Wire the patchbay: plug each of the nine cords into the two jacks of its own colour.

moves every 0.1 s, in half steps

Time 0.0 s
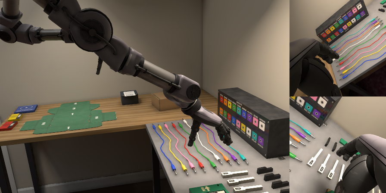C517 R546603449500600500599500516096t515488623i526605624m505606625r484606622l460602603e467506409 L456558547500600500401500484096t515512623i526395624m505394625r484394622l460398603e351505546

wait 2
Lr501511501l500502501
Lr504542494l505524507
Lr505563467l511553495
Lr503550447l512560467
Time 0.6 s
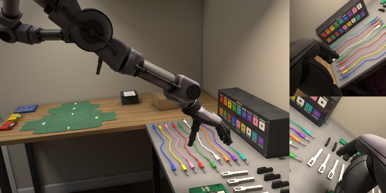C517 R546603449500600500599500516096t515488623i526605624m505606625r484606622l460602603e467506409 L456558547500600500401500484096t515512623i526395624m505394625r488438613l466426610e351505546

Lr501522457l507538454
Lr500504479l501510466
Lr500501493l499498485
Lr500500495l500499494
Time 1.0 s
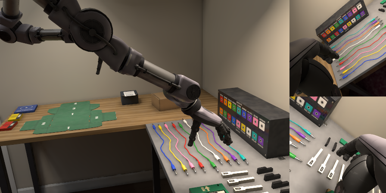C517 R546603449500600500599500516096t515488623i526605624m505606625r484606622l460602603e467506409 L456558547500600500401500484096t515512623i526395624m505394625r489461569l473462563e351505546

L497504491498502499500t500497501i500503501m500504500l500500496
L492510477492504500500t500493501i499507501m500507500
L485518454484506499500t500490501i499510501m500510500
L479524429475508499500t500489501i499510500m500511500
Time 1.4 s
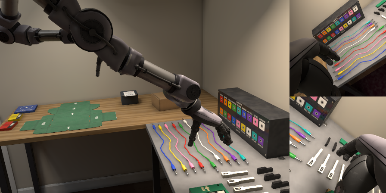C517 R546603449500600500599500516096t515488623i526605624m505606625r484606622l460602603e467506409 L455559544500600496401499486092t515507624i525400626m505399625r489460566l473462560e349506542

L477526410470510497500t500490500i499510500m500511500
L476524397466512496500t500489500i499510500m500511500
L479516396463510491500t500489500i499510500m500511500
L480508392462508489500t500489500i499510500m500511500
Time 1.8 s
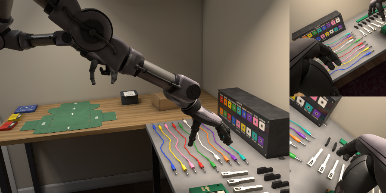C517 R546603449500600500599500516096t515488623i526605624m505606625r484606622l460602603e467506409 L450564524501597475400500493065t515494625i524414626m505413625r489460566l473462559e344511528

L484498391463506485500t500489500i499510500m500511500
L491488391464506481500t500490500i499511500m500511500
L495480398465502479500t500491500i499511500m500511500
L498474408466500480500t500490500i499506500m500505500
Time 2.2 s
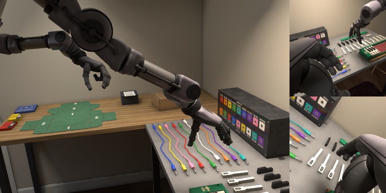C517 R546603449500600500599500516096t515488623i526605624m505606625r484606622l460602603e467506409 L448563501511586451401510496039t515481625i523427626m505427625r489460566l473462559e339512509

L501474427474498482500t500495500i499506500m500505500
L503480455483498487500t500496500m500504500
L502490478490500493500t500497499i500504499m500502499
L500496492t501488497i499507498m500505498r500499498l500500498
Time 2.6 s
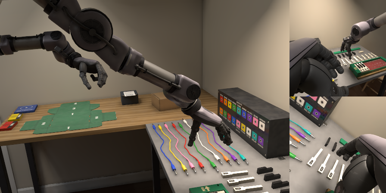C517 R546603449500600500599500516096t515488623i526605624m505606625r484606622l460602603e467506409 L449558487521575438403521493024t515473625i522435626m505434625r489460566l473462559e337512499

L501500498498500499500t500499500i500501500m500501500r500499500l500501500
Lt500501501i500498501m500500501r500500501l500500501
Ll500500501
hold
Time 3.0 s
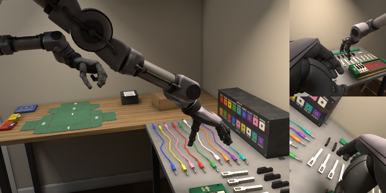C517 R546603449500600500599500516096t515488623i526605624m505606625r484606622l460602603e467506409 L449558486521575437403521492020t515471624i522436626m505435625r489460566l473462559e337512499

R501502496501502498500
R504504493502504492500
R506506487503506488500
R506506481505510485500
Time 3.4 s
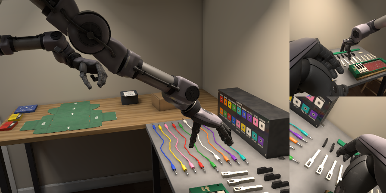C517 R547604448505600501599495514096t515488623i526605624m505606625r484606622l460602603e466507408 L449558486521575437403521492022t515471625i522435626m505435625r489460566l473462559e337512499

R507506477506512479500
R504506474509512476500
R502502471512510472500
R497496468515510469500
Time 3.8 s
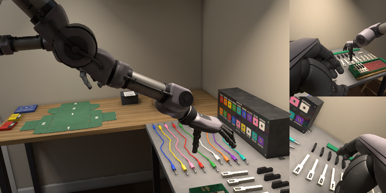C517 R549605443519598506598481506096t515488623i526605624m505606625r484606622l460602603e457515405 L449558486521575437403521492022t515471625i522435626m505435625r489460566l473462559e337512499

R489490467518508466500
R479484467521504465500
R467476469523500465500
R454468474526494468500
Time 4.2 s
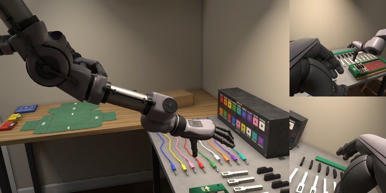C517 R546601436545587519589455497096t515488623i526605624m505606625r484606622l460602603e441524400 L449558486521575437403521492022t515471625i522435626m505435625r489460566l473462559e337512499

R438460477528488471500
R425456478526484476500e393528466
R413450483527478481500e386520470
R402446487524474488500e386512468
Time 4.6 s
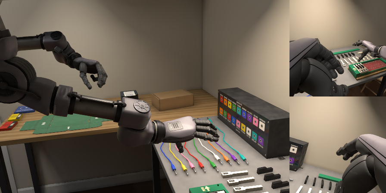C517 R531592433555573541581441496096t515488623i526605624m505606625r484606622l460602603e419530393 L449558486521575437403521492022t515471625i522435626m505435625r489460566l473462559e337512500

R391446488523470494500
R383446492518470501500
R378446491516470509500
R380450489512472514500
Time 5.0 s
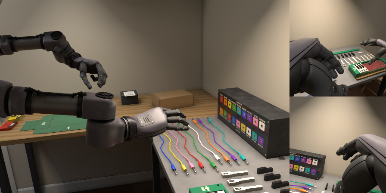C517 R510582432546566559580440504096t515488623i526605624m505606625r484606622l460602603e395529386 L449558486521575437403521492022t515471625i522435626m505435625r489460566l473462559e337511500

R383450486509474519500
R386450485506476523500
R394452483503480526500
R406454480500484527500
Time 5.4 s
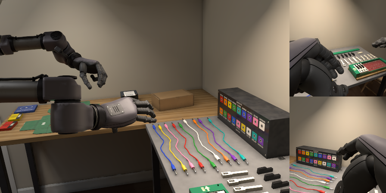C517 R485572429525568569586452516096t515488623i526605624m505606625r484606622l460602603e375523380 L449558486521575437403521492022t515471625i522435626m505435625r489460566l473462559e337511500

R416456479498490527500
R427460480497494524500
R439464482496496520500
R451468483497498518500
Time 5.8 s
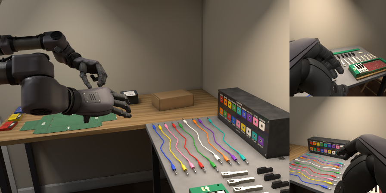C517 R466562424506573568593471523096t515488623i526605624m505606625r484606622l460602603e363515376 L449558486521575437403521492022t515471625i522435626m505435625r489460566l473462559e337511500

R462474487498498514500
R474482490497498510500
R485488494498500506500
R494494498
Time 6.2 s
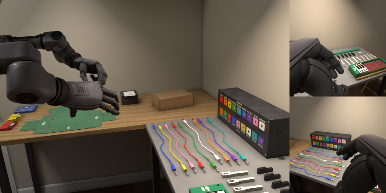C517 R459558422500575567595478524096t515488623i526605624m505606625r484606622l460602603e358512374 L449558486521575437403521492022t515471625i522435626m505435625r489460566l473462559e337511499

R498500499499500502500
R500500500
hold
hold
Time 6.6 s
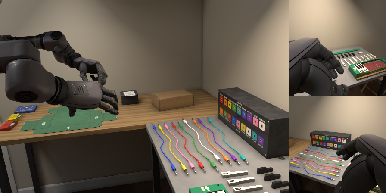C517 R459558422499575566595479524096t515488623i526605624m505606625r484606622l460602603e358511374 L449558486521575437403521492022t515471625i522435626m505435625r489460566l473462559e337511499

R500506500 L500504500
R500518500e500518500 L500516500e500518500
R500532500e500536500 L500532500e500536500
R500546500e500546500 L500546500e500546500
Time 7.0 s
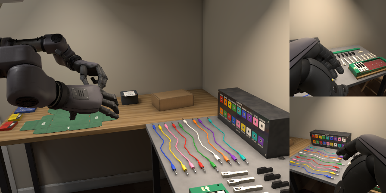C517 R459561422499575566595479524096t515488623i526605624m505606625r484606622l460602603e358515374 L449560486521575437403521492022t515471625i522435626m505435625r489460566l473462559e337515499

R500554500e502546501 L500554500e502546501
R500554500e502544499 L500554500e502546501
R500548500e500544500 L500546500e500544500
R500540500e500542500 L500540500e500542500
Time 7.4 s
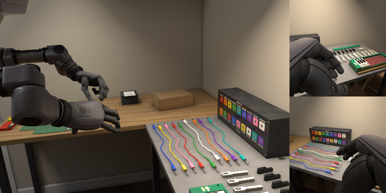C517 R459571422499575566595479524096t515488623i526605624m505606625r484606622l460602603e358524374 L449571486521575437403521492022t515471625i522435626m505435625r489460566l473462559e338524499

R500540500e500542500 L500542500e500542500
R500542500e500542500 L500544500e500544500
R500542500e500542500 L500542500e500542500
R500542500e500542500 L500540500e500542500
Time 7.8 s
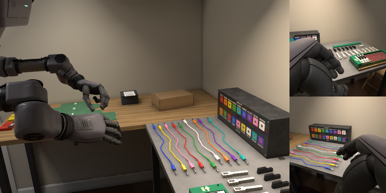C517 R459581422499575566595479524096t515488623i526605624m505606625r484606622l460602603e358533374 L449581486521575437403521492022t515471625i522435626m505435625r489460566l473462559e338533499

R500534500e498540499 L500534500e498540499
R500524500e498536499 L500524500e498536499
hold
hold
